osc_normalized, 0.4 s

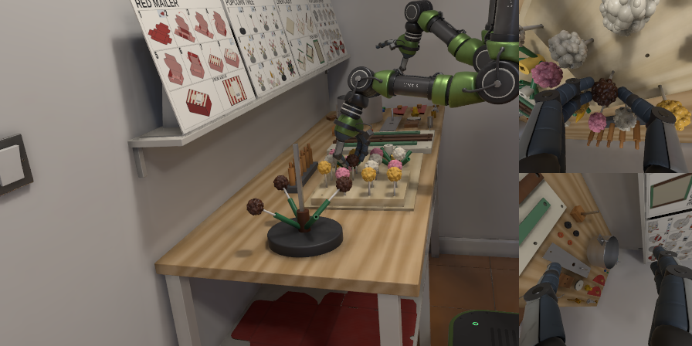R 458 -506 308, 68 -52 -52, 41 -31 86, 126, tips 0 -75 146, 12 74 147, -12 74 147. L 493 117 96, 4 -32 -95, 62 75 -23, 32, tips 0 25 145, 12 -24 146, -12 -24 146. Base. Camera 191 1496 507, 38 -88 -29, -92 -36 -12

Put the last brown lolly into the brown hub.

[0.000, 0.000, 0.000, 0.000, 0.000, 0.000, -1.00, 0.000, 0.000, 0.000, 0.000, 0.000, 0.000, 0.000, 0.000, 0.000, 0.000, -0.002, 0.130, 0.000, 0.000, 0.000, 0.74, 0.000, -0.020, -0.006, 0.000, 0.015, -0.003, 0.000, 0.017, -0.003, 0.000, 0.000, 0.000]
